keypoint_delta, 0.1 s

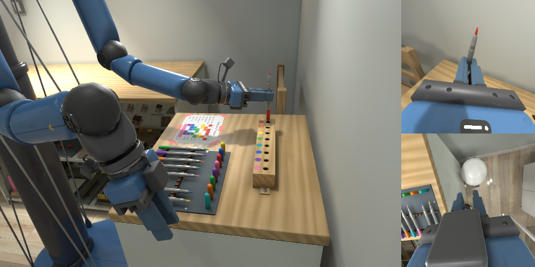R -89 360 351, 33 94 -7, -22 0 -97, 24. L 177 336 825, 98 17 8, 9 0 -100, 10. Base. Camera 1273, -4 48 88, 100 9 0

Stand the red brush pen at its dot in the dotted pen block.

R500500500 L500502501500499509502499490 B500500500
